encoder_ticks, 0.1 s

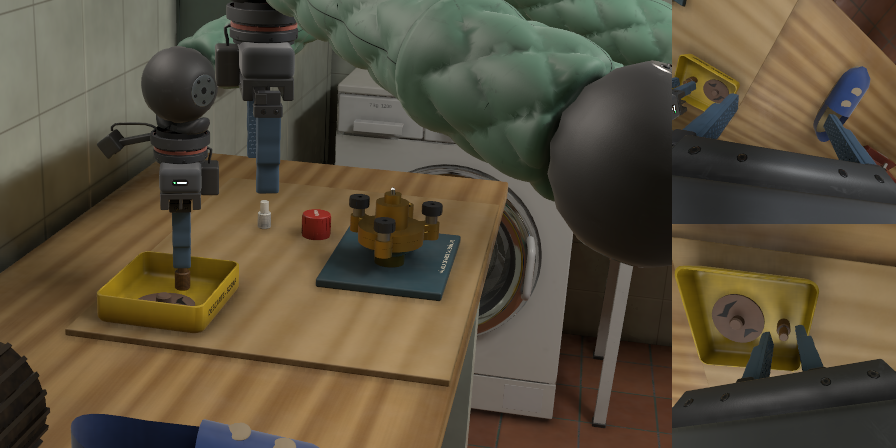R joints -60 137 51 94 111 -72 -138, 840 -304 61, 0 0 -100, -2 -100 0, 30. L joints 107 21 -87 92 -74 98 -108, 765 -57 247, 0 0 -100, 0 100 0, 110. Torso joints 563. Camera 854 987 553, -15 -93 -33, -99 14 4
1364,3610,2630,3121,3307,1230,482,30,3263,2289,1054,3093,1201,3162,820,110,563

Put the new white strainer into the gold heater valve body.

1390,3593,2628,3132,3311,1212,481,30,3263,2289,1054,3093,1201,3162,820,110,563
